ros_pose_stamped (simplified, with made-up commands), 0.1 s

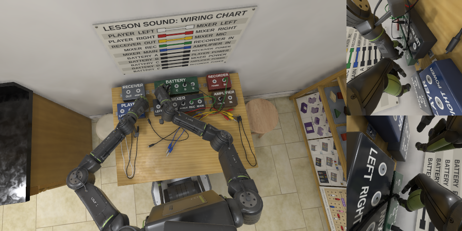R 674 -70 893, 55 -55 -62, 73 68 4, 6, tips 15 32 124, 16 62 126, 6 44 74, -10 40 66, -21 39 60. L 641 94 921, 78 10 -62, -16 99 -3, 11, tips 15 -28 125, 15 -66 125, 7 -43 74, -10 -40 66, -22 -39 59. Base. Camera 283 -8 1965, 21 -5 -98, -26 -96 0
right_pose: {position: {x: 0.6737, y: -0.0700, z: 0.8930}, orientation: {x: 0.370, y: 0.822, z: -0.155, w: 0.404}}
right_gripper: {position: 0.0058}
right_thumb: {thumb_x: 0.0152, thumb_y: 0.0319, thumb_z: 0.1240}
right_index: {index_x: 0.0157, index_y: 0.0619, index_z: 0.1257}
right_middle: {middle_x: 0.0064, middle_y: 0.0435, middle_z: 0.0739}
right_ring: {ring_x: -0.0098, ring_y: 0.0404, ring_z: 0.0660}
right_little: {little_x: -0.0212, little_y: 0.0393, little_z: 0.0595}
left_pose: {position: {x: 0.6414, y: 0.0937, z: 0.9210}, orientation: {x: -0.077, y: 0.896, z: 0.019, w: 0.437}}
left_gripper: {position: 0.0111}
left_thumb: {thumb_x: 0.0149, thumb_y: -0.0284, thumb_z: 0.1245}
left_index: {index_x: 0.0149, index_y: -0.0657, index_z: 0.1253}
left_middle: {middle_x: 0.0066, middle_y: -0.0434, middle_z: 0.0740}
left_ring: {ring_x: -0.0096, ring_y: -0.0399, ring_z: 0.0663}
left_little: {little_x: -0.0217, little_y: -0.0393, little_z: 0.0593}
base: {forward: 0.0000, left: 0.0000, turn_left: 0.000}

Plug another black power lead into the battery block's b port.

right_pose: {position: {x: 0.6737, y: -0.0699, z: 0.8877}, orientation: {x: 0.366, y: 0.824, z: -0.154, w: 0.405}}
right_thumb: {thumb_x: 0.0153, thumb_y: 0.0315, thumb_z: 0.1239}
right_index: {index_x: 0.0156, index_y: 0.0618, index_z: 0.1257}
right_middle: {middle_x: 0.0064, middle_y: 0.0438, middle_z: 0.0735}
right_ring: {ring_x: -0.0099, ring_y: 0.0405, ring_z: 0.0658}
right_little: {little_x: -0.0213, little_y: 0.0397, little_z: 0.0594}
left_pose: {position: {x: 0.6415, y: 0.0937, z: 0.9208}, orientation: {x: -0.077, y: 0.896, z: 0.019, w: 0.437}}
left_gripper: {position: 0.0112}
left_thumb: {thumb_x: 0.0149, thumb_y: -0.0285, thumb_z: 0.1245}
left_index: {index_x: 0.0150, index_y: -0.0661, index_z: 0.1252}
left_middle: {middle_x: 0.0065, middle_y: -0.0433, middle_z: 0.0740}
left_ring: {ring_x: -0.0097, ring_y: -0.0399, ring_z: 0.0664}
left_little: {little_x: -0.0216, little_y: -0.0393, little_z: 0.0588}
base: {forward: 0.0000, left: 0.0001, turn_left: 0.000}
